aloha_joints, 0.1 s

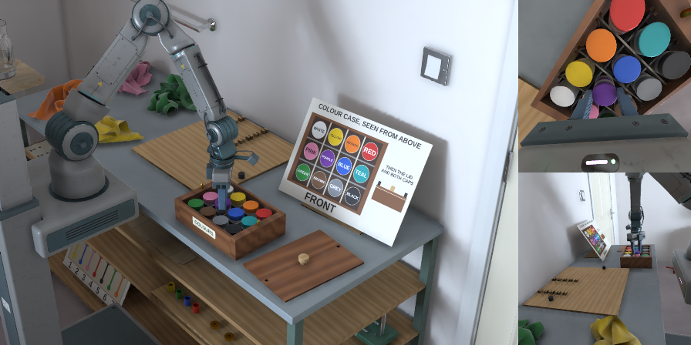R joints 3 38 -44 126 48 35 -39, 368 -255 858, -1 0 -100, -69 -72 0, 43. Torso joints 522. Base. Camera -776 -1735 2108, 56 64 -53, 76 -65 0
[0.052, 0.666, -0.767, 2.195, 0.839, 0.612, -0.679, 0.39, 0.522, 0.000, 0.000, 0.000]

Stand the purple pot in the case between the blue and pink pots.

[0.069, 0.678, -0.745, 2.196, 0.858, 0.595, -0.695, 0.34, 0.522, 0.000, 0.000, 0.000]
